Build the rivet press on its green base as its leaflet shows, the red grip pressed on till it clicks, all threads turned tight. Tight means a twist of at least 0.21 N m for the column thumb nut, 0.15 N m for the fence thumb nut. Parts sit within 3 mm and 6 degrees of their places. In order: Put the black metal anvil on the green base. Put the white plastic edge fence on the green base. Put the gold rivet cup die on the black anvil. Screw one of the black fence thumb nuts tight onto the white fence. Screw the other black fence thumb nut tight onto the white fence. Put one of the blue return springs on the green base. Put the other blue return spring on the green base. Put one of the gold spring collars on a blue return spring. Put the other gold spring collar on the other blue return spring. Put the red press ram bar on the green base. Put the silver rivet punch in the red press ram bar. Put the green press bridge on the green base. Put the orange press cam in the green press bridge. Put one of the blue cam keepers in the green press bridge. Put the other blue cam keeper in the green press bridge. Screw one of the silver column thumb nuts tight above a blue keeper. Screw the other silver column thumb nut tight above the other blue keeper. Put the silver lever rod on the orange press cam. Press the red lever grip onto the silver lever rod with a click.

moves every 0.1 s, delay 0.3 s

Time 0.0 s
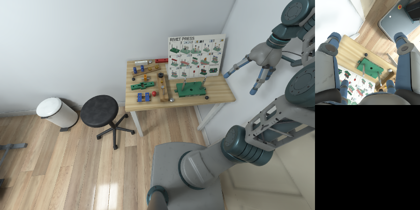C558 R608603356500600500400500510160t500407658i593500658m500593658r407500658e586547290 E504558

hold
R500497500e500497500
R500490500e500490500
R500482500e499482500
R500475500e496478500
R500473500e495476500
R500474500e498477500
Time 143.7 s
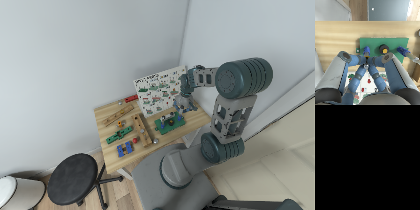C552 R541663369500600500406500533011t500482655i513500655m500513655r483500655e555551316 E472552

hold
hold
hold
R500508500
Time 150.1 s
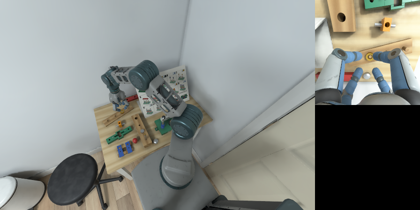C552 R432680390501600499406501533043t500469658i531500658m500531657r469500658e485579353 E472552

hold
hold
hold
R501506500
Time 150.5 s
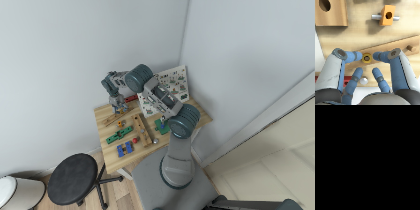C552 R431684390500600499406500533043t500469658i531500658m500531657r469500658e482583355 E472552

R501512501e501508501
R501514501
R501512500
R500507500
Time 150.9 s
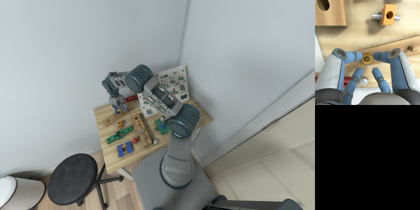C552 R431687390500600500406500533043t500469658i531500658m500531657r469500658e482584355 E472552

hold
hold
R501500500
hold
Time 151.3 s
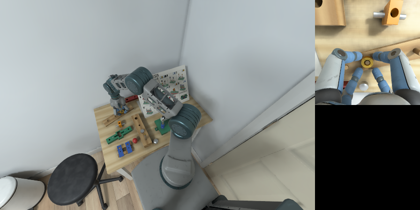C552 R431690390500600500406500533043t500469658i531500658m500531657r469500658e481586356 E472552

Rt500506500i495500500m500496500r506500500
hold
Rt500506500i495500500m500496501r506500500
Rt500506500i495500500m500496501r506500500
Rt500506500i495500500m500495500r506500500
Rt500506500i495500500m500494500r506500500
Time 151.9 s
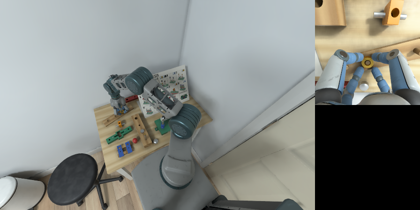C552 R431690390500600500406500533032t500475658i526500658m500527658r475500658e482586356 E472552

Rt500506500i495500500m500494500r506500500
Rt500502499i498500499m500498499r502500499
Rt500506497i491500496m500491496r509500496
Ri492500496m500491495r509500495
